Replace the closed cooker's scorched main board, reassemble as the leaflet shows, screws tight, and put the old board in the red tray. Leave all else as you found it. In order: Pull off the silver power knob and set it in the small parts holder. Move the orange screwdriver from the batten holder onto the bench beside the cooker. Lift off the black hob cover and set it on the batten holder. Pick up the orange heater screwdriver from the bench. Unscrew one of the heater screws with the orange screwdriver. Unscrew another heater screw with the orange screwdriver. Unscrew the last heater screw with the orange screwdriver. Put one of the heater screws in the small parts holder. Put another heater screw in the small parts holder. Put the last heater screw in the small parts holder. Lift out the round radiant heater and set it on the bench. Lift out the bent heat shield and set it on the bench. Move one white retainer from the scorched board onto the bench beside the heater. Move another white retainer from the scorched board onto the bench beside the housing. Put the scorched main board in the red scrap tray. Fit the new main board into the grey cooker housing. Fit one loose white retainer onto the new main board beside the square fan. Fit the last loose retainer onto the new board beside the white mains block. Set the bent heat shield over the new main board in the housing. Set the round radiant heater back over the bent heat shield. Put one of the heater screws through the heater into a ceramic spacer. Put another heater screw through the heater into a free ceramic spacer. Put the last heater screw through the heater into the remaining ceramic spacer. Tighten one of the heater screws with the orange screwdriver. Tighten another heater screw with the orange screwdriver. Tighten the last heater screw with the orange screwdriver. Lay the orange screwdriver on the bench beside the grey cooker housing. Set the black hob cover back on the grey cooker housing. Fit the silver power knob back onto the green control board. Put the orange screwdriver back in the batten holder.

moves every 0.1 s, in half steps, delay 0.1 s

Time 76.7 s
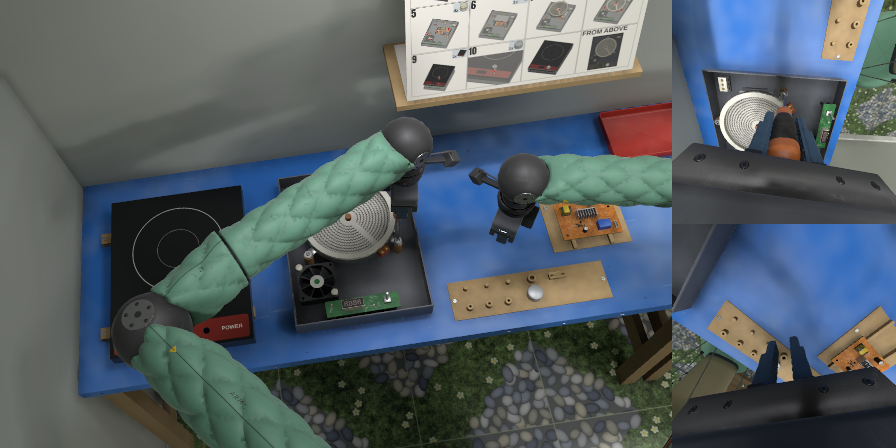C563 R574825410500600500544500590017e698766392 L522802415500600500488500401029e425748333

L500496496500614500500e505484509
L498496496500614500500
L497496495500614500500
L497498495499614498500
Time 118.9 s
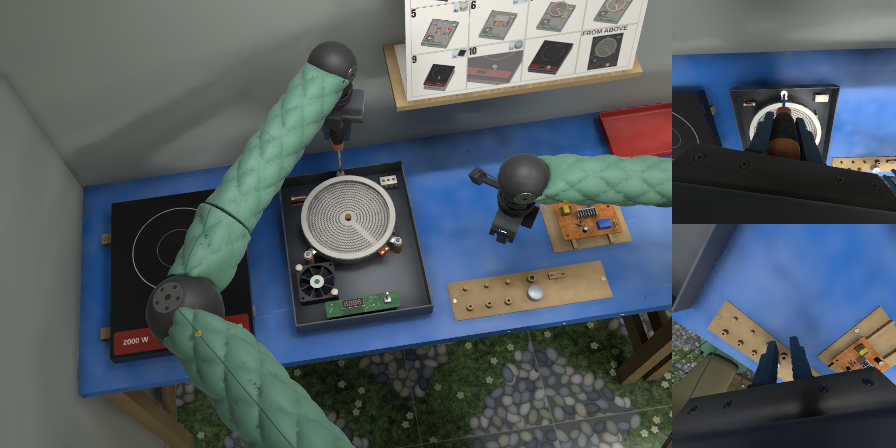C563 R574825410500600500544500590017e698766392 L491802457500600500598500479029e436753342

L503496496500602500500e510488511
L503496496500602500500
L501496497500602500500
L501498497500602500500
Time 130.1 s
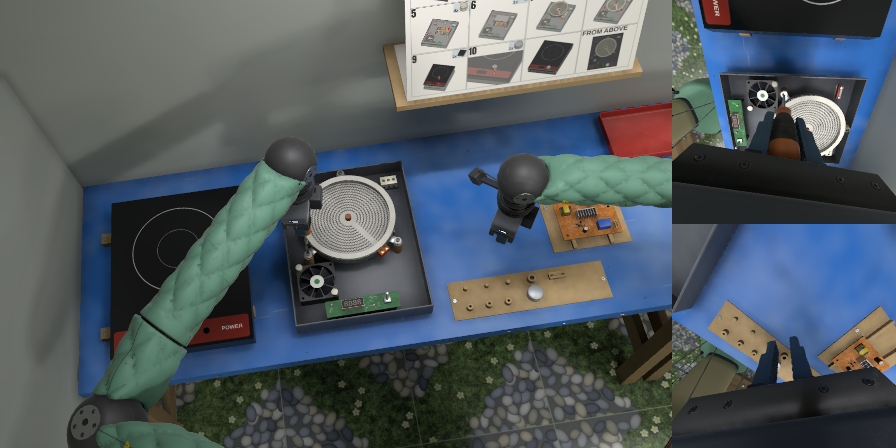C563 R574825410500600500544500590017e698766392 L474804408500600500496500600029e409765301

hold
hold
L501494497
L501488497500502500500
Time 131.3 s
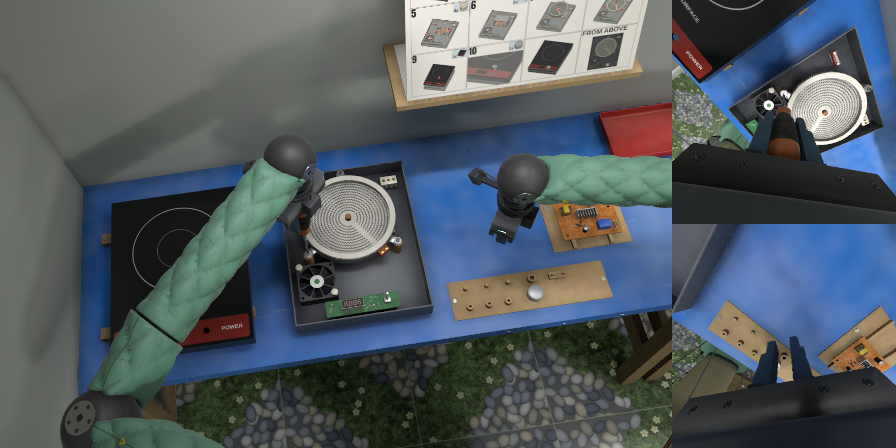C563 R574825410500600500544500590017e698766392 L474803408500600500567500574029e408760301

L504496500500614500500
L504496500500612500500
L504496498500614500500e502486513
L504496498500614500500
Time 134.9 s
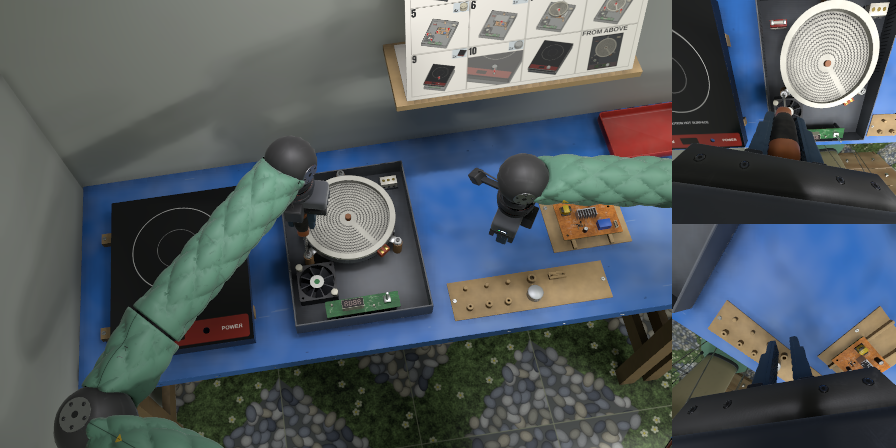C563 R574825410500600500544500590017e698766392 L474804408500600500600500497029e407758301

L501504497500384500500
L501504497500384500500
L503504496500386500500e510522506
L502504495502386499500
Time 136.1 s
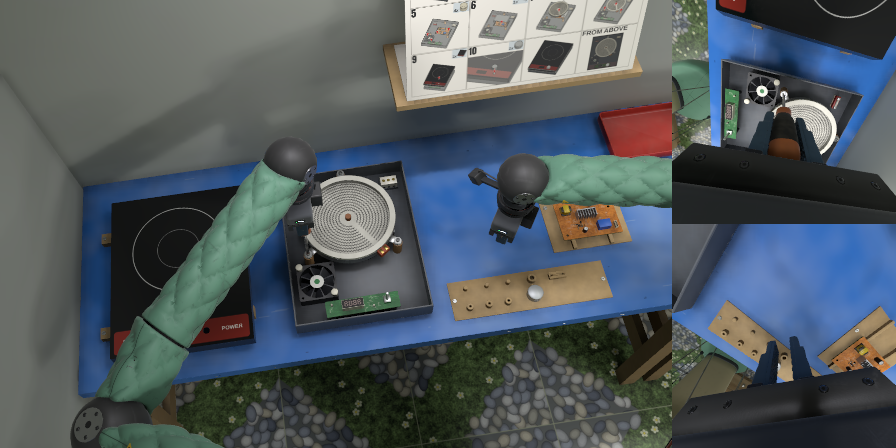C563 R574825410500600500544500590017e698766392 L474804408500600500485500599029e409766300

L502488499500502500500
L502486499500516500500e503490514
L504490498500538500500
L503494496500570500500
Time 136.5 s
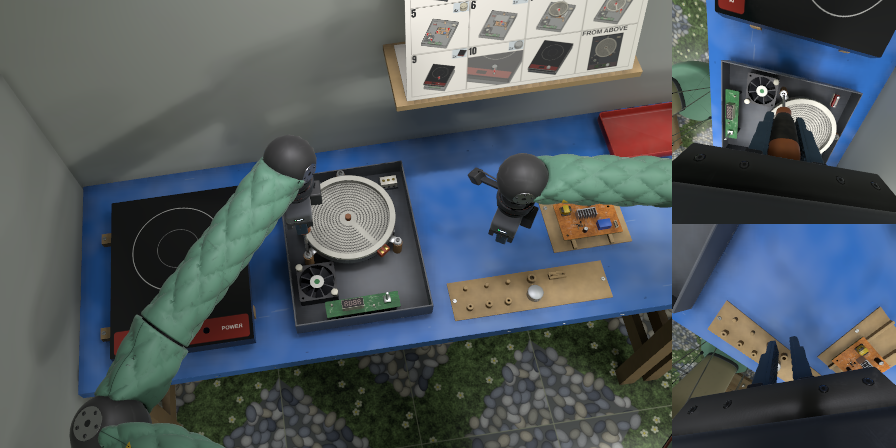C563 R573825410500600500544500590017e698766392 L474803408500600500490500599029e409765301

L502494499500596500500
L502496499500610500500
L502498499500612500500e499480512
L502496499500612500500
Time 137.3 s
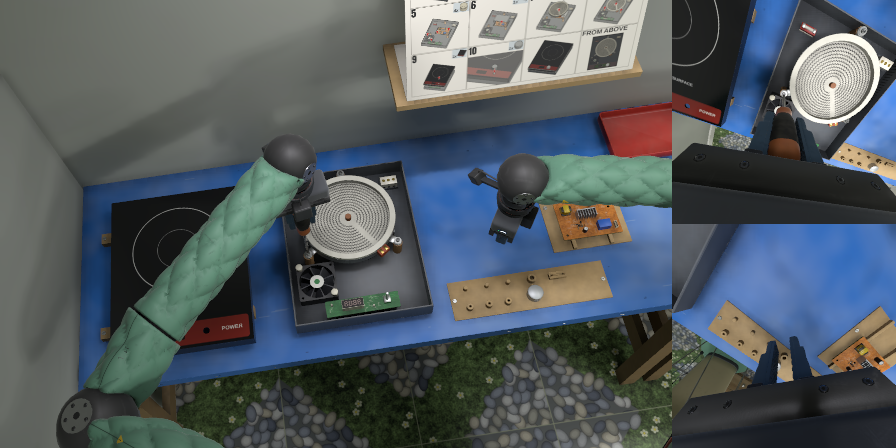C563 R573825410500600500544500590017e698766392 L474803408500600500598500521029e407758301

L504496498500614500500
L504494498500614500500
L504498498500614500500
L503498496500616500500e501486511
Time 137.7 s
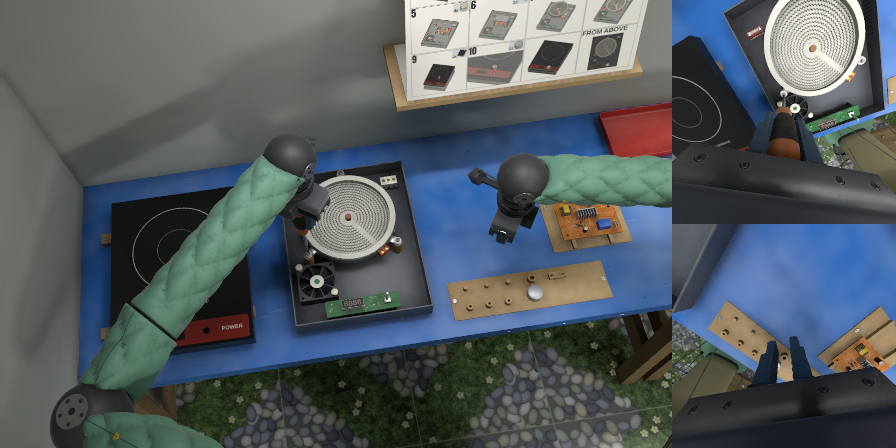C563 R574825410500600500544500590017e698766392 L474803409500600500582500443029e406755302

L503496496500614500500
L504494498502612499500
L504496498502612499500
L501496497500614500500
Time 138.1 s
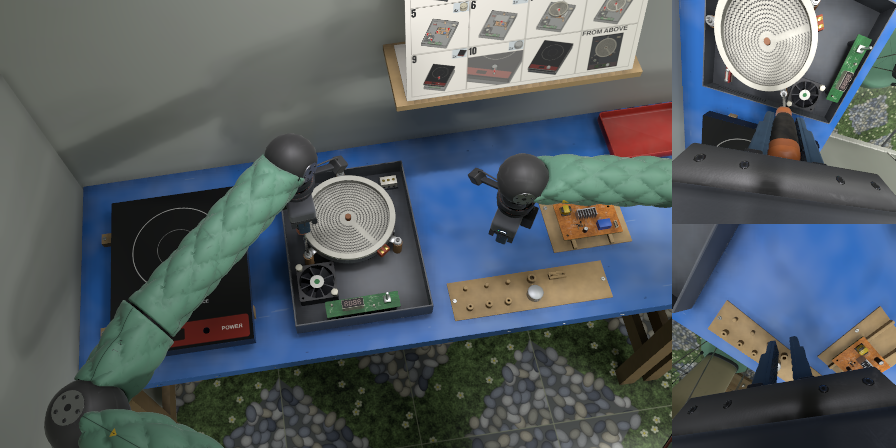C563 R573825410500600500544500590017e698766392 L475803408501600500513500401029e405752302

L500496496501612502500e505488513
L503496496501612502500
L503496496500614500500
L503496496500614500500
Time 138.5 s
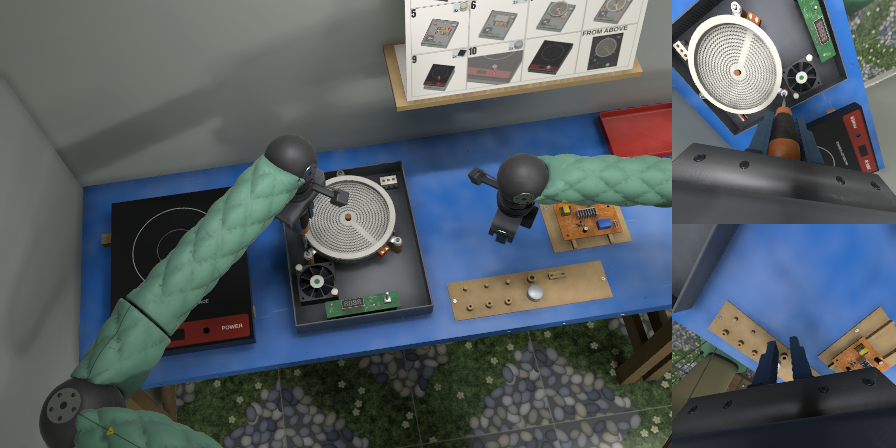C563 R573825410500600500544500590017e698766392 L475803408500600500436500423029e405749302

L499496498502606499500e504490512
L502504499500566500500
L502510499500522500500
L504508498500488500500
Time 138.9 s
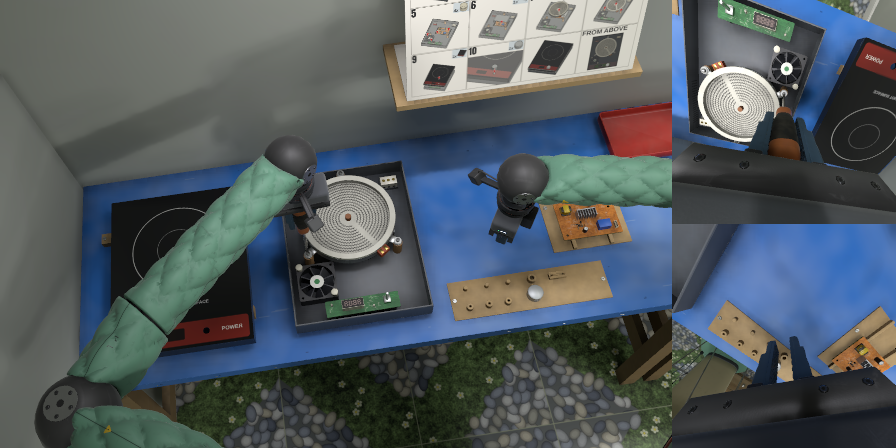C563 R573825410500600500544500590017e698766392 L474803408500600500402500482029e404747302

L502504499502462499500
L502504499500430500500
L503504501500402500500
L503504501500386500500e506514508
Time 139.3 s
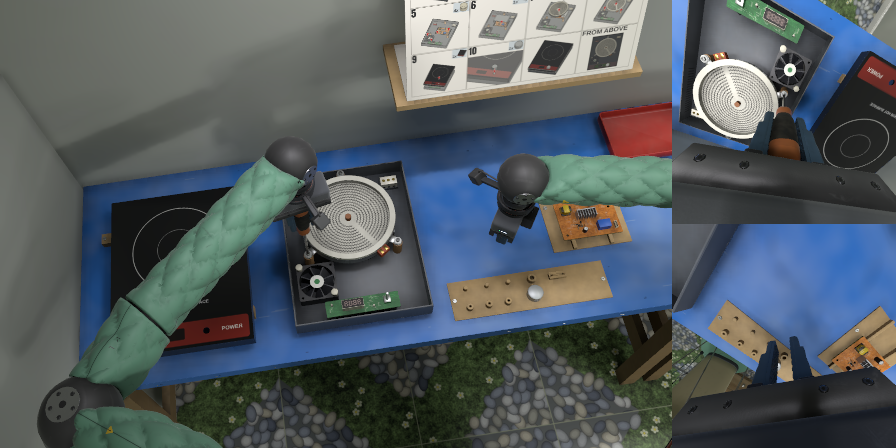C563 R574825410500600500544500590017e698766392 L474804408500600500409500459029e405748302

L502504499502382499500
L502504499502386499500
L502504499501386502500
L502504499500386500500
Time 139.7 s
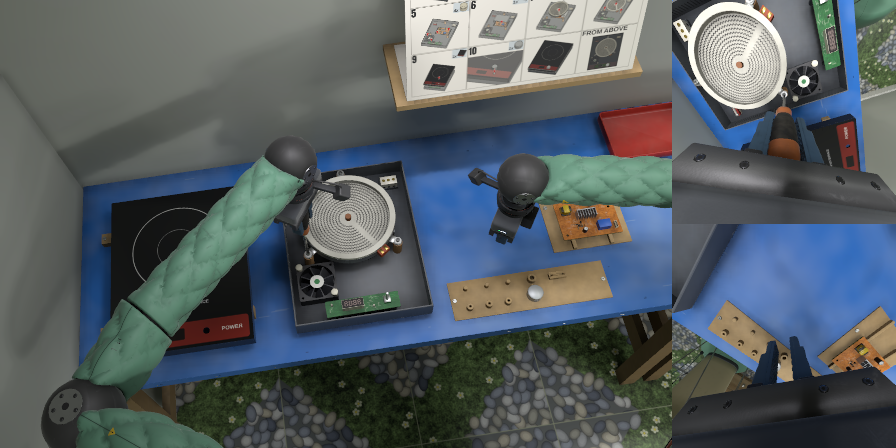C563 R574825410500600500544500590017e698766392 L475804408501600500468500405029e405750302

L502504499502384499500e507518505
L501504497502382499500
L501504497500382500500
L502504499500384500500
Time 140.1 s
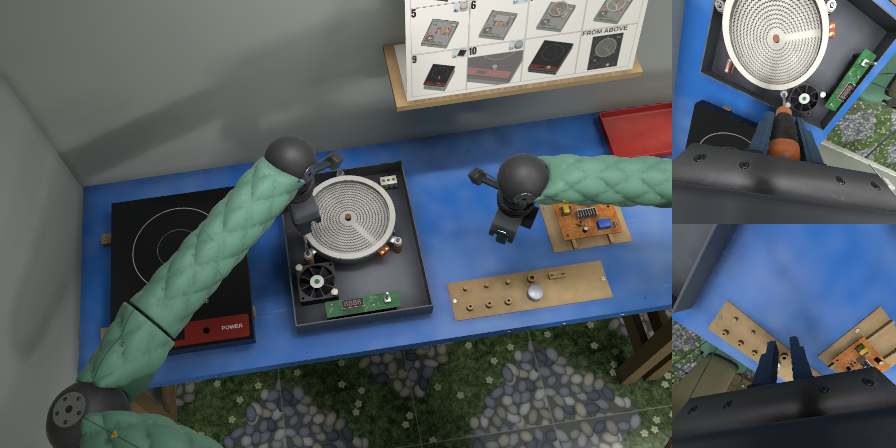C563 R574825410500600500544500590017e698766392 L474804408500600500547500412029e406753302

L502504499500382500500
L501504497500382500500e511520508
L501504497502386499500
L501504497500384500500
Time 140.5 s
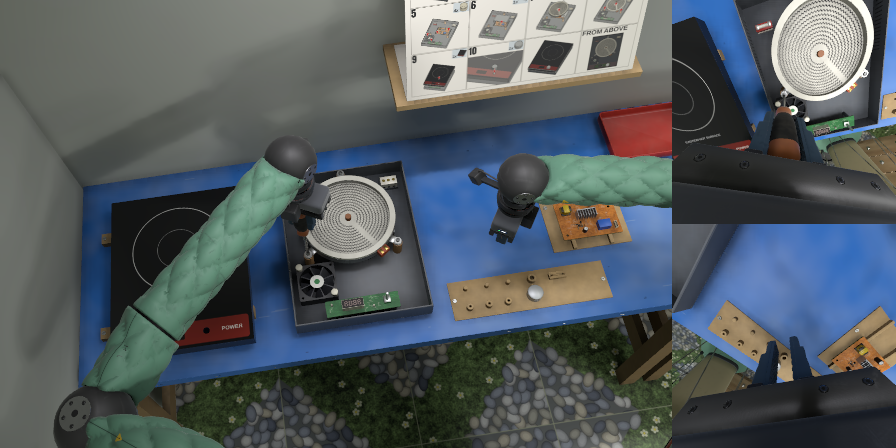C563 R574825410500600500544500590017e698766392 L474804409500600500597500475029e407757302

L503504496500384500500
L503504496500384500500e511524508
L503504496500384500500
L503504496500384500500
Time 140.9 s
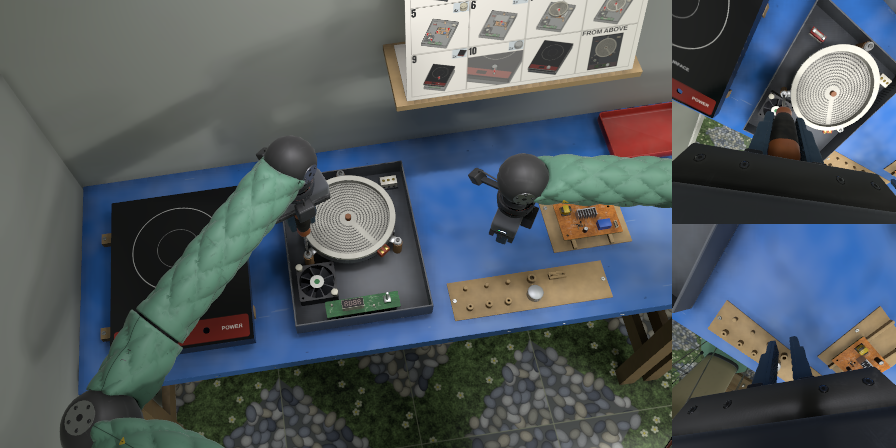C563 R574825410500600500544500590017e698766392 L474804408500600500584500555029e408761301

L503504496502384499500
L503504496502384499500e513528504
L503504496502392499500
L503504496502428499500
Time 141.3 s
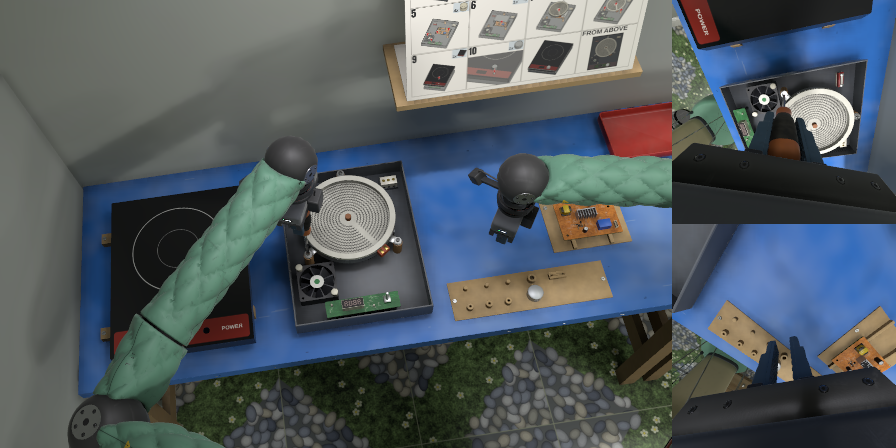C563 R574825410500600500544500590017e698766392 L474804408499600500516500599029e409765301

hold
L502504499500494500500
hold
L502502499
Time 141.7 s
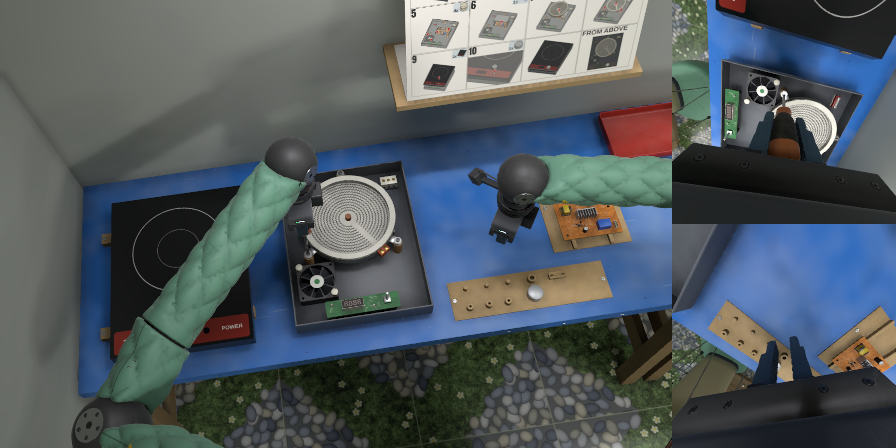C563 R574825410500600500544500590017e698766392 L474804408499600500485500599029e410767301

L504494498
L504488498502502499500
L502486499502516499500
L501490497502538499500e501488511
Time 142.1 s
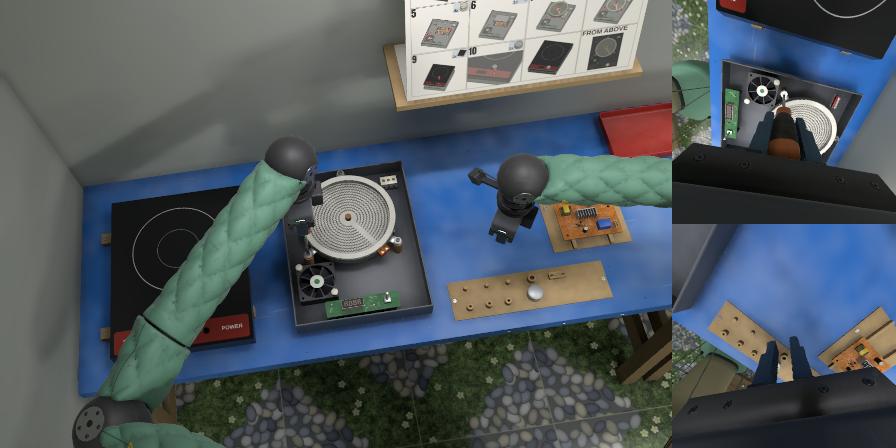C563 R573825410500600500544500590017e698766392 L474804408499600500486500599029e410767301

L503494496500570500500e500482513
L502496499498596501500
L500496500500610500500
L502498499500614500500
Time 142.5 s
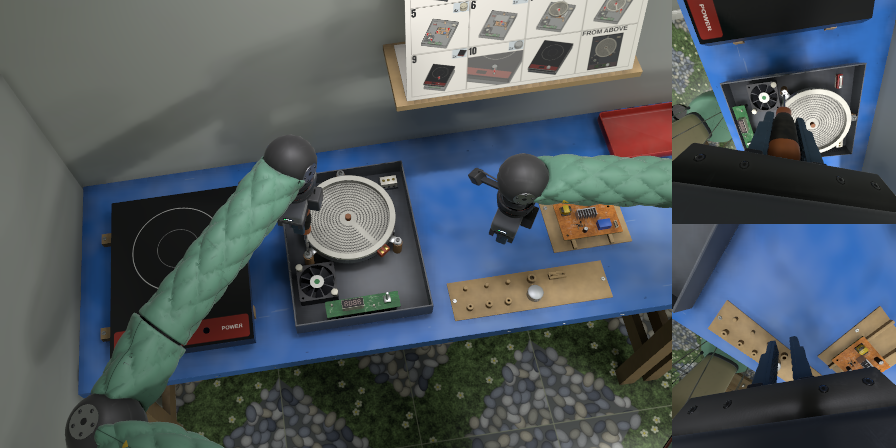C563 R574825410500600500544500590017e698766392 L474803408500600500531500595029e408763301

L502496499500614500500e502486513
L504494498500614500500
L504496498500612500500
L504496498500614500500e499482512
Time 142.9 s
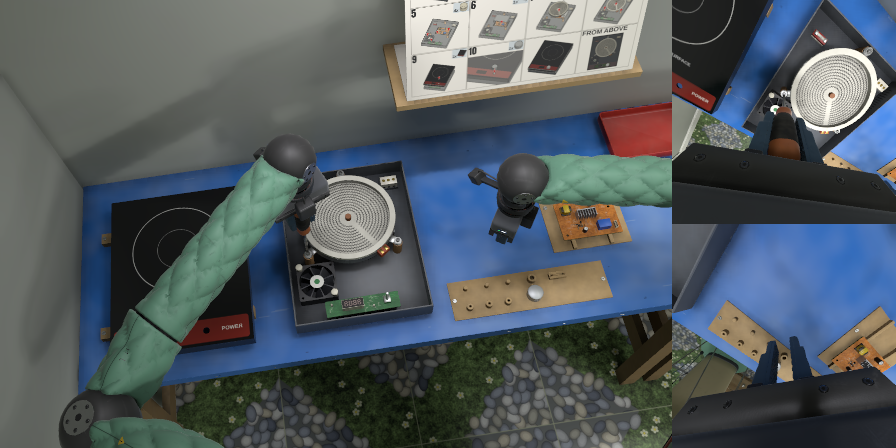C563 R573825410500600500544500590017e698766392 L474803408500600500591500541029e407760301

L502496499500614500500
L502494499500612500500
L504496500500614500500
L504496498500614500500
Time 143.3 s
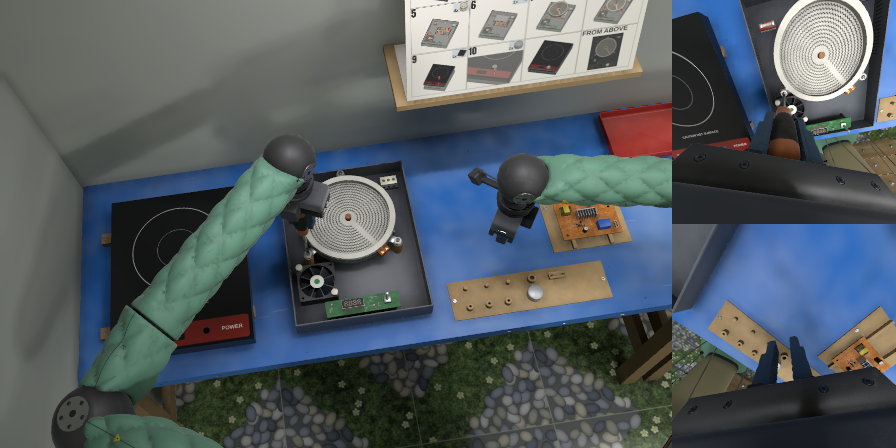C563 R573825410500600500544500590017e698766392 L474803408500600500592500460029e406756301

L504498498500614500500e502486513
L503496496501612502500
L504494498503612501500
L504496498500612500500
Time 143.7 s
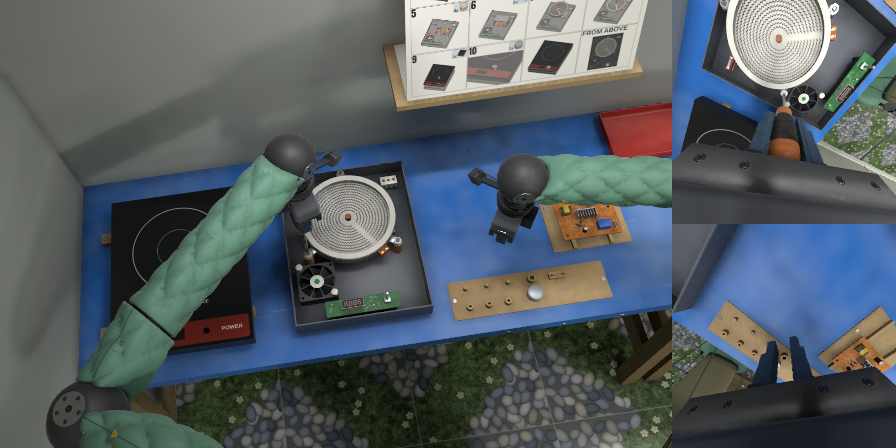C563 R573825410500600500544500590017e698766392 L474803408500600500532500405029e406752302

L501496497500614500500e504488512
L501496497500612500500
L503496496500614500500
L503498496500612500500
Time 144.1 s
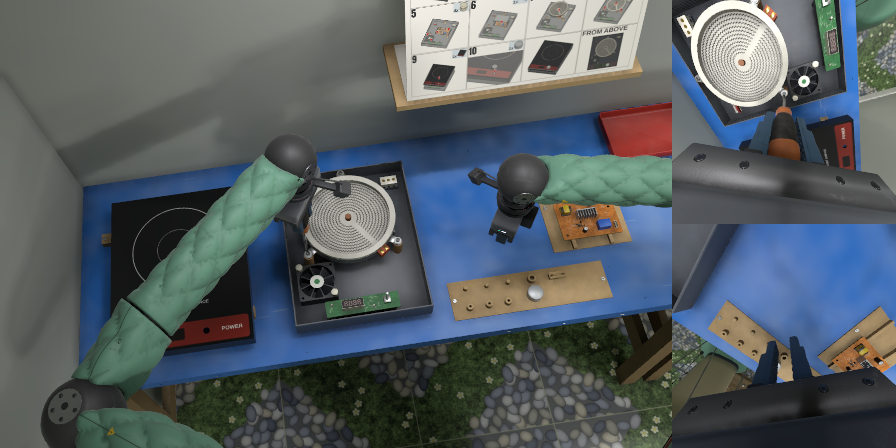C563 R573825410500600500544500590017e698766392 L474802408500600500452500412029e405749302

L501496497500614500500e505492513
L501496497500606500500
L502504499500570500500
L504512498500524500500
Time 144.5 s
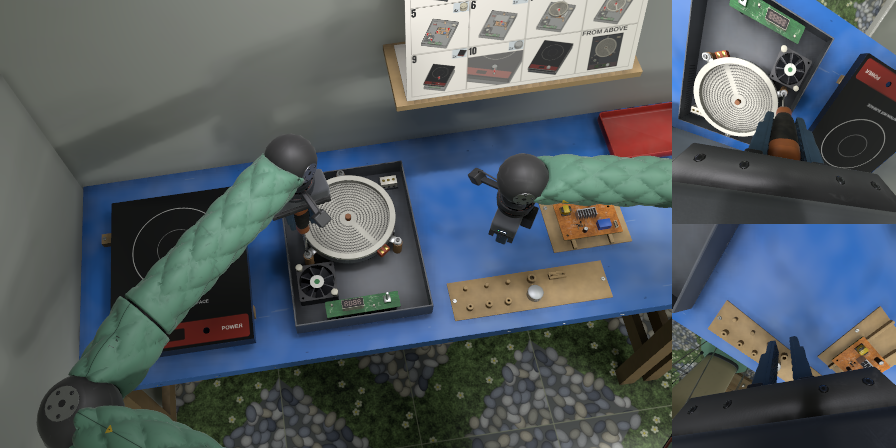C563 R573825410500600500544500590017e698766392 L474803408500600500404500473029e405747302

L504508498500488500500
L503504496502462499500
L502504499502430499500e506512508
L502504499500402500500
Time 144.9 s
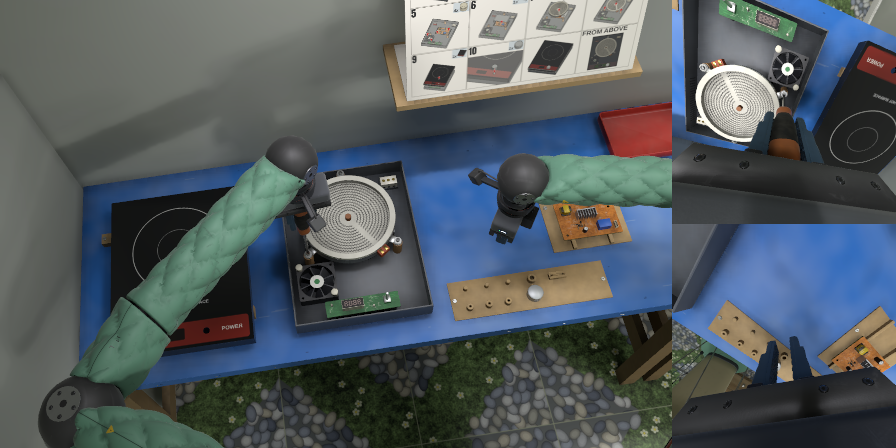C563 R574825410500600500544500590017e698766392 L475804408500600500404500472029e405748302

L503504501500388500500
L502504499500384500500
L502504499500382500500e508518507
L502504499502384499500
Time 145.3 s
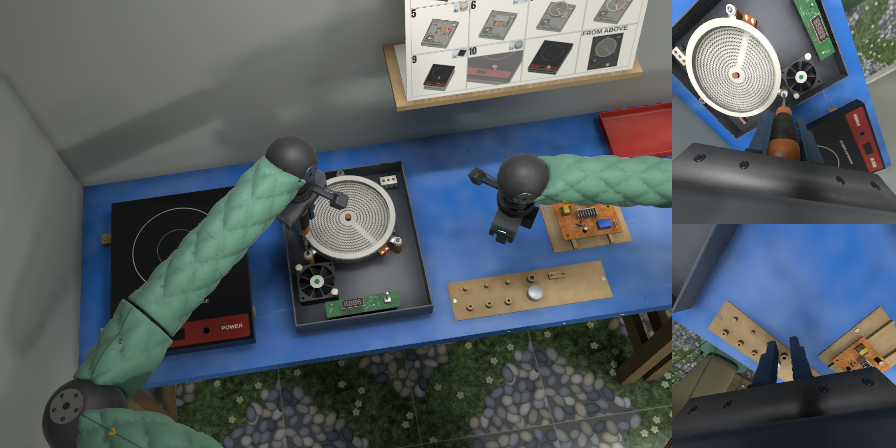C563 R574825410500600500544500590017e698766392 L475804408500600499449500414029e405751302

L502504499502384499500
L502504499500384500500
L502504499500382500500e509520509
L502504499500384500500
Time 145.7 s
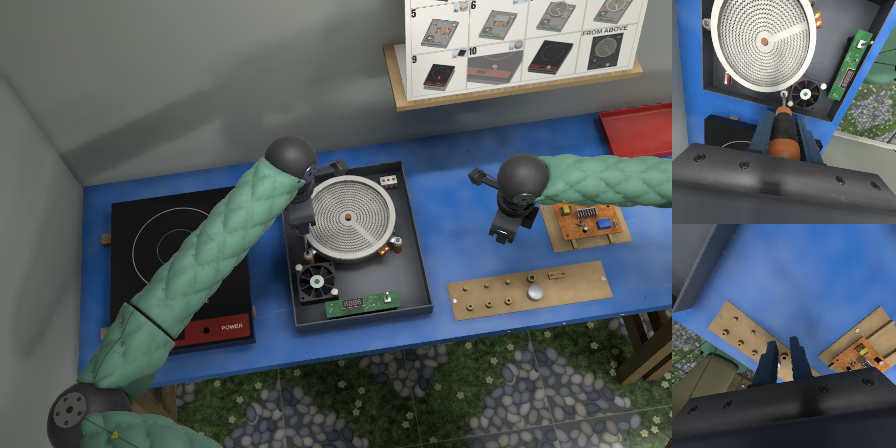C563 R574825410500600500544500590017e698766392 L474804408500600500529500404029e406754302

L501504497502384499500
L501504497502382499500
L501504497500386500500e510520506
L502504499500384500500
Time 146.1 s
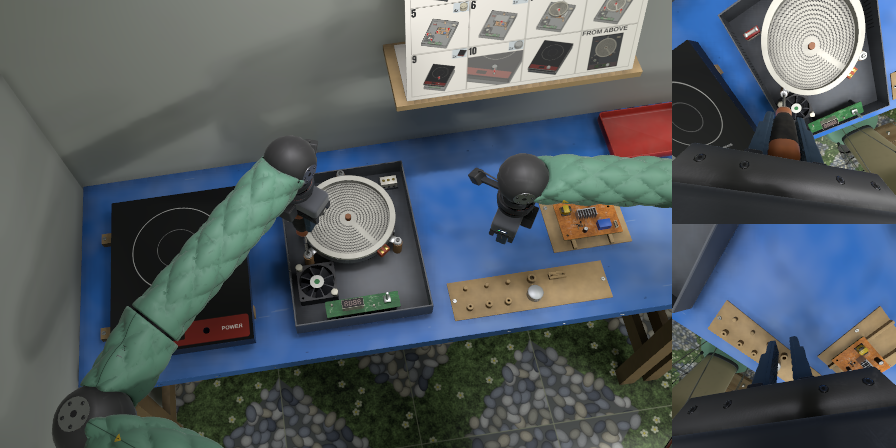C563 R574825410500600500544500590017e698766392 L474804408500600500590500456029e406757301

L502504499500382500500
L503504496500384500500
L501504497500384500500e510522506
L501504497502384499500
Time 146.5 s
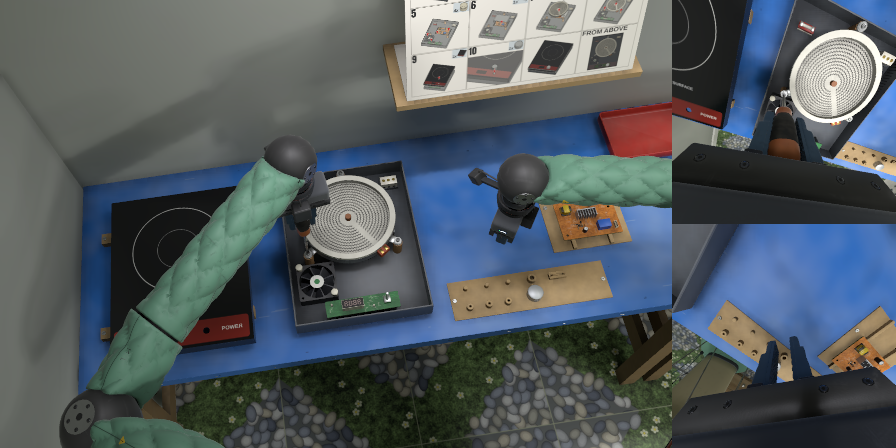C563 R574825410500600500544500590017e698766392 L474804408500600500593500537029e408761301

L503504496500384500500
L503504496501384502500
L503504496500386500500e513526507
L503504496502390499500
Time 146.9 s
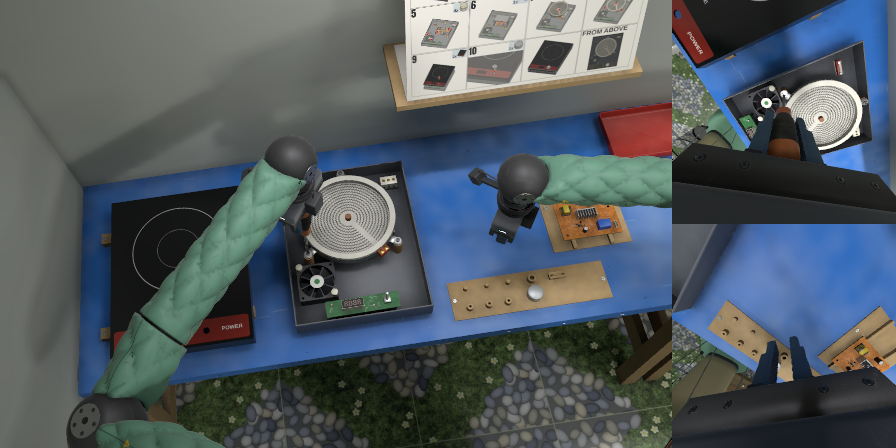C563 R574825410500600500544500590017e698766392 L474804408499600500536500593029e409764301

L503504496500430500500
L501504497500472500500
L502504499
hold
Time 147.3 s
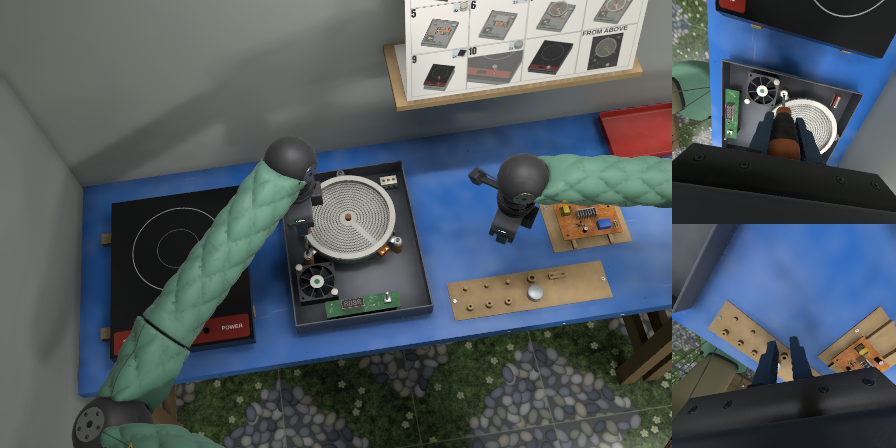C563 R574825410500600500544500590017e698766392 L474804408500600500486500599029e410767301

L504502498
L503494496
L501488497500502500500
L502486499500516500500
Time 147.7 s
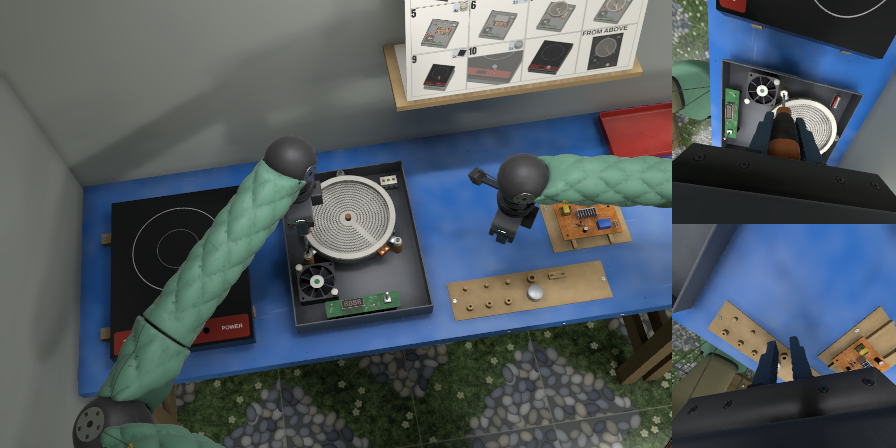C563 R574825410500600500544500590017e698766392 L474804408500600500485500599029e410767301

L504490498500536500500
L504494498500570500500
L502496499500598500500e498482510
L502496499500612500500
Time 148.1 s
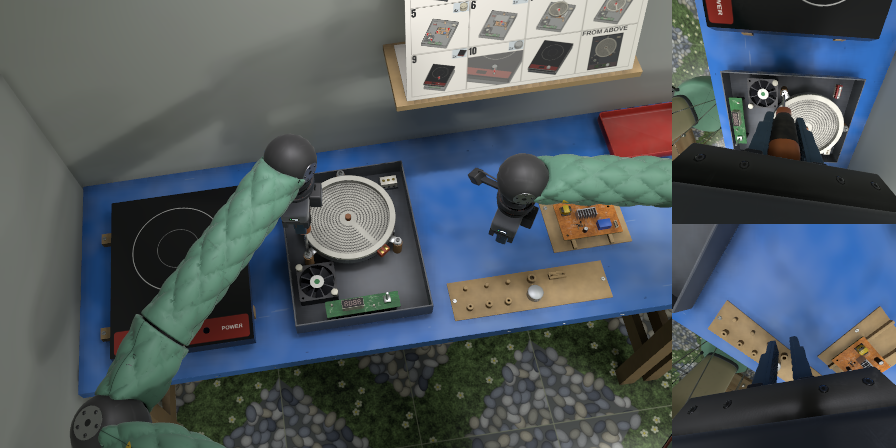C563 R574825410500600500544500590017e698766392 L474803408500600500512500599029e409766301

L502496499500612500500
L502498499500614500500
L502494499500612500500e499482512
L502494499500612500500
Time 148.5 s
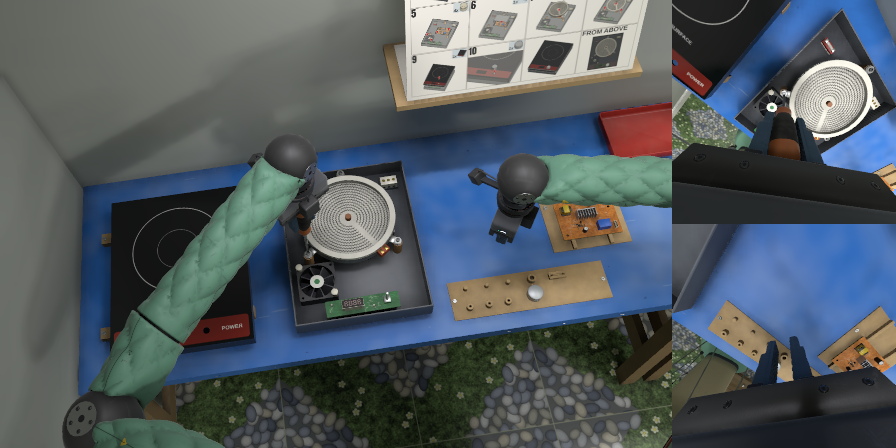C563 R574825410500600500544500590017e698766392 L474803408500600500581500558029e408761301

L502496499500614500500
L504498498500614500500
L504496498500614500500e502484513
L504496498500616500500
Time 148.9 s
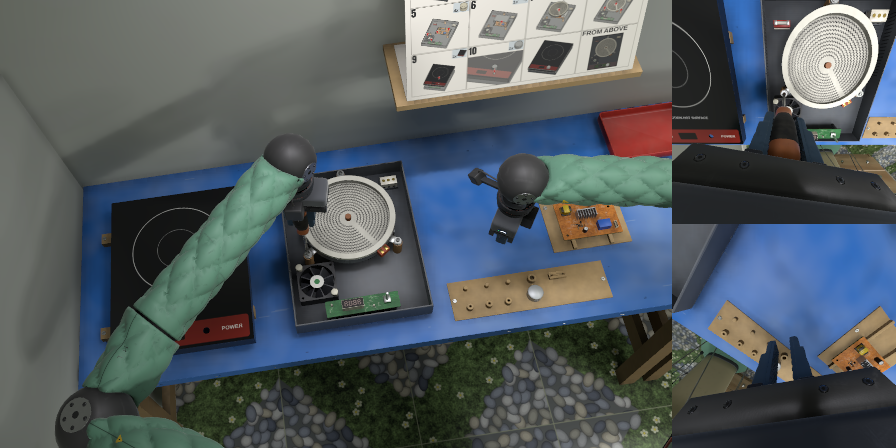C563 R573825410500600500544500590017e698766392 L474803408500600500598500481029e407758301

L504494498500612500500
L504498498500612500500
L504496498500614500500e501486511
L503496496500614500500
